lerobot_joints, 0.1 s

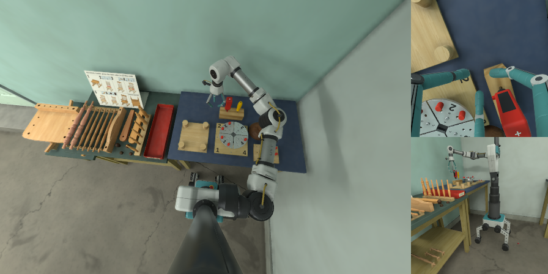R joints 95 16 -80 64 -93 101 -84, 628 -2 1040, 1 0 -100, 66 -75 0, 38, tips 0 -25 199, 22 13 200, -22 13 200. Torso joints 352. Base. Camera 67 3 1851, 36 4 -93, 11 -99 0
{"j1.pos": 95.1, "j2.pos": 16.4, "j3.pos": -79.6, "j4.pos": 63.6, "j5.pos": -93.0, "j6.pos": 100.8, "j7.pos": -84.1, "grip.pos": 22, "thumb_x.pos": 0.0, "thumb_y.pos": -25.5, "thumb_z.pos": 199.3, "index_x.pos": 22.2, "index_y.pos": 13.0, "index_z.pos": 199.8, "middle_x.pos": -22.2, "middle_y.pos": 12.8, "middle_z.pos": 199.8, "t1.pos": 352.1, "forward.pos": 0.0, "left.pos": 0.0, "turn_left.pos": 0.0}

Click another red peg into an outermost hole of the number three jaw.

{"j1.pos": 98.1, "j2.pos": 26.8, "j3.pos": -79.0, "j4.pos": 77.7, "j5.pos": -88.0, "j6.pos": 104.3, "j7.pos": -80.1, "grip.pos": 22, "thumb_x.pos": 0.0, "thumb_y.pos": -25.7, "thumb_z.pos": 200.0, "index_x.pos": 22.3, "index_y.pos": 12.9, "index_z.pos": 199.8, "middle_x.pos": -22.3, "middle_y.pos": 12.7, "middle_z.pos": 199.8, "t1.pos": 353.8, "forward.pos": 0.0, "left.pos": 0.1, "turn_left.pos": 0.0}
